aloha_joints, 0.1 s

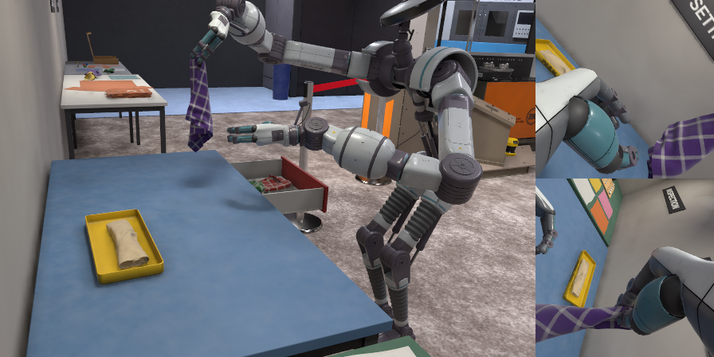R joints 123 30 -72 80 85 -55 -40, 924 -15 1309, 64 -1 -77, 16 98 12, 0, tips 18 50 153, 31 60 154, 5 62 155. L joints 68 50 -49 114 1 -36 146, 830 125 1087, 56 -82 -13, -83 -56 0, 40, tips 21 -28 153, 29 -88 155, 6 -89 154. Torso joints 450. Base. Camera 1294 1514 1433, -36 -87 -33, -93 37 4
[1.185, 0.868, -0.852, 1.987, 0.020, -0.630, 2.552, 0.33, 0.021, -0.028, 0.153, 0.029, -0.088, 0.155, 0.006, -0.089, 0.154, 2.146, 0.532, -1.258, 1.399, 1.478, -0.967, -0.697, 0.00, 0.018, 0.050, 0.153, 0.031, 0.060, 0.154, 0.005, 0.062, 0.155, 0.450, 0.000, 0.000, 0.000]

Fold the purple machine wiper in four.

[1.185, 0.868, -0.852, 1.987, 0.021, -0.631, 2.552, 0.34, 0.021, -0.028, 0.153, 0.029, -0.088, 0.155, 0.006, -0.089, 0.154, 2.108, 0.541, -1.215, 1.393, 1.553, -0.945, -0.890, 0.00, 0.025, 0.083, 0.139, 0.028, 0.040, 0.144, 0.007, 0.050, 0.149, 0.450, 0.000, 0.000, 0.000]
